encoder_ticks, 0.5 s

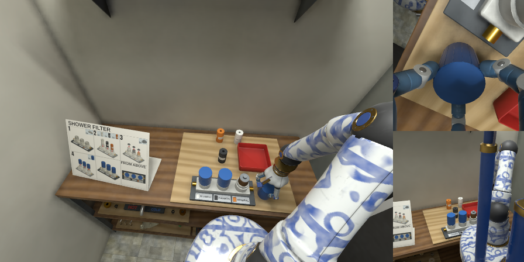R joints 43 31 23 130 -30 24 2, 378 -133 92, 0 0 -100, 100 5 0, 50, tips 0 -33 147, 30 17 147, -28 16 146. Torso joints 556. Base. Head 4 47. Camera 19 157 820, 68 5 -73, 8 -100 0
2535,2404,2307,3527,1706,2319,2071,50,0,-33,147,30,17,147,-28,16,146,556,0,0,2048,2099,2584

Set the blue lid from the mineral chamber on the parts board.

2516,2422,2285,3526,1689,2297,2086,56,0,-36,147,32,19,147,-31,18,146,556,0,0,2048,2099,2584
